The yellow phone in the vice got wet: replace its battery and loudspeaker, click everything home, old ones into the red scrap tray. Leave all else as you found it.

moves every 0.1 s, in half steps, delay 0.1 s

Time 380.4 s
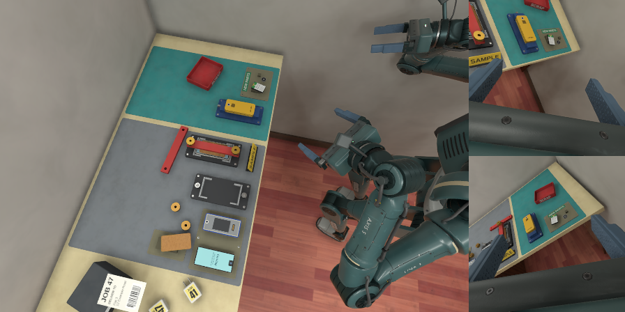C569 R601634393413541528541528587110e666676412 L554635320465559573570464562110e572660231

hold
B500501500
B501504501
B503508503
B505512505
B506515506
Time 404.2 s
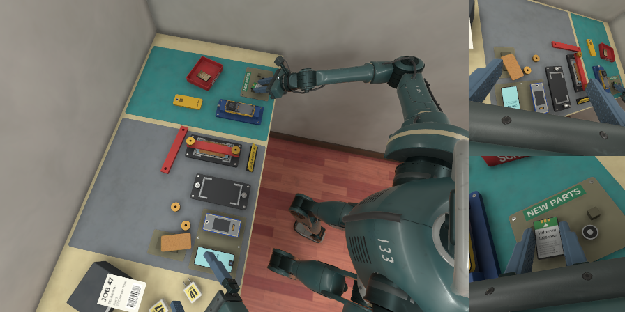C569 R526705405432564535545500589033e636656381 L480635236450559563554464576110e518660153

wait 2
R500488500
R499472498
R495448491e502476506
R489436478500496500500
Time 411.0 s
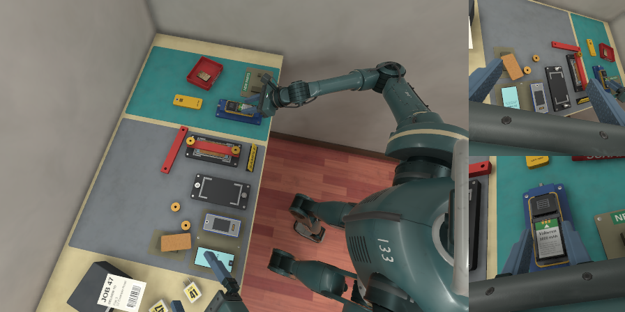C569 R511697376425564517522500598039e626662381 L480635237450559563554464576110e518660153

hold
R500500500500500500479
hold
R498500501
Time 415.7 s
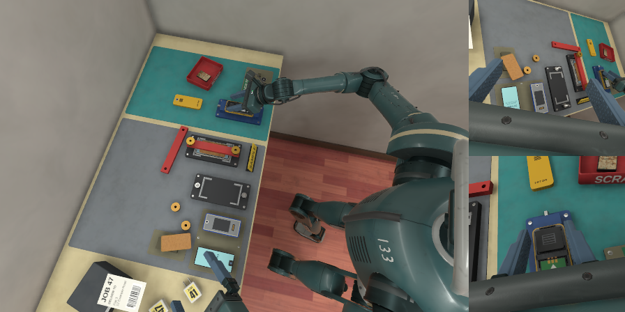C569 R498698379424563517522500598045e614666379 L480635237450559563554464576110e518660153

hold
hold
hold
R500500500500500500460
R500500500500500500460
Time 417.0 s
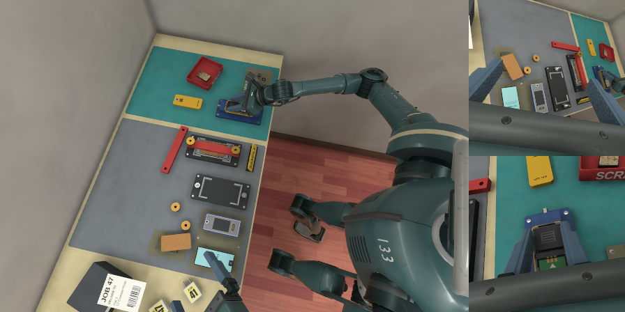C569 R498699379424563517522500598035e614667379 L480635237450559563554464576110e518660153

R500468500
R501456502
R502450512
R497470528
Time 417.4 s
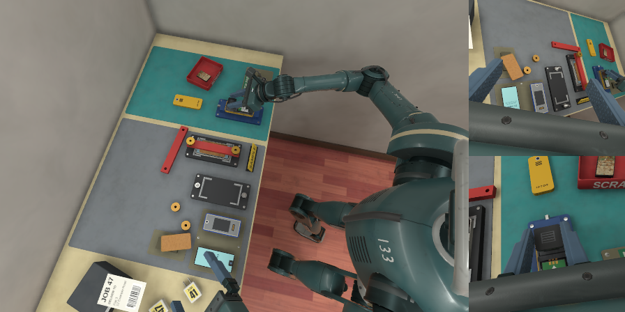C569 R498693379424563517522500598035e614665379 L481635236450559563554464576110e518660153

R493486563e498478507
R491502589
R489512602
R488520599
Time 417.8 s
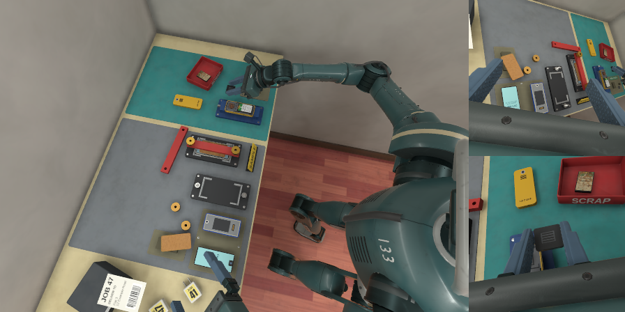C569 R497691394424563517522500598035e613661380 L481635236450559563554464576110e518660153

R491532576502500499500
R495548548
R499562521
R501560508
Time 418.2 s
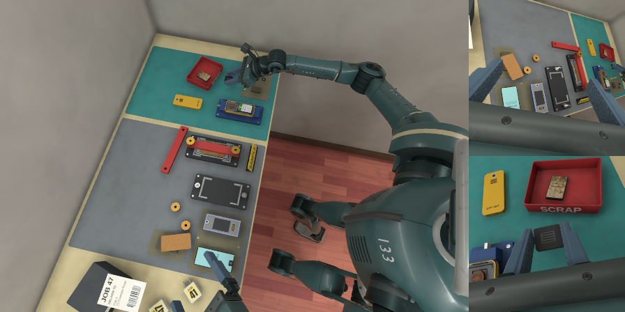C569 R495698408424563517521499598035e609662380 L480635237450559563554464576110e518660153

R500546500
R500532500
R499520498
R500514500
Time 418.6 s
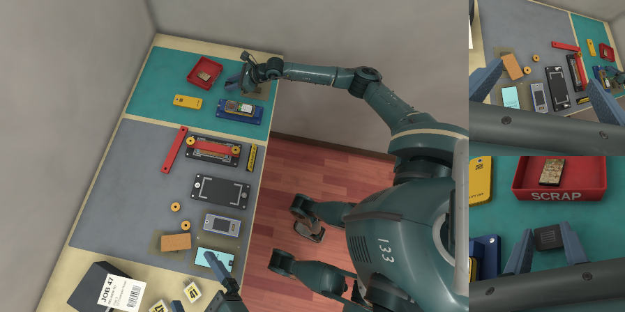C569 R496707408424563517522499598035e609666378 L480635237450559563554464576110e518660153

hold
hold
hold
R499508498499500498510
R499508498499500498509
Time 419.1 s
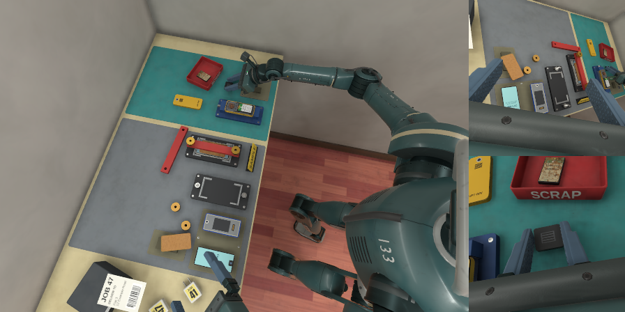C569 R496707408424562517522499598035e608666378 L481635236450559563554464576110e518660153

R500506500
hold
R500498500
R499484498
R499460498
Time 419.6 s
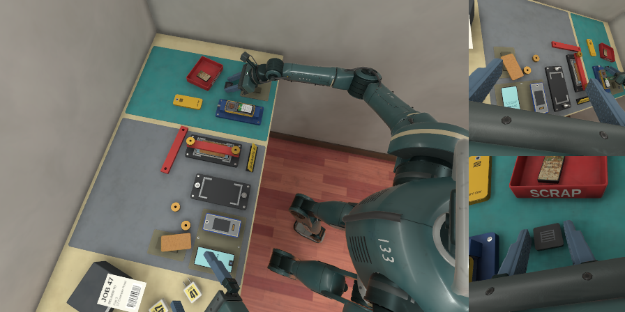C569 R496708408424563517522500598044e608666378 L480635237450559563554464576110e518660153

R499430498
R503426478500500500494
R507440443
R509466411500500500487
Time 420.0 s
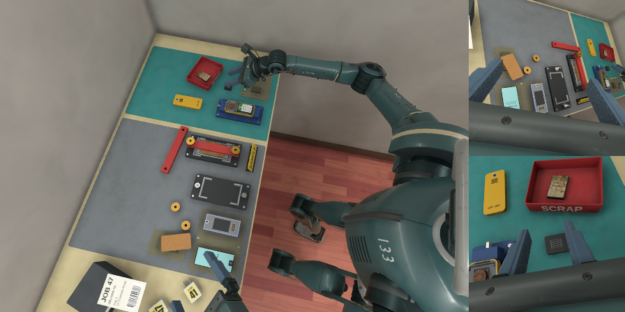C569 R496695405424563517522500598039e610662380 L480635237450559563554464576110e518660153

R511486398
R510502400499500498500
R508510415
R506516441
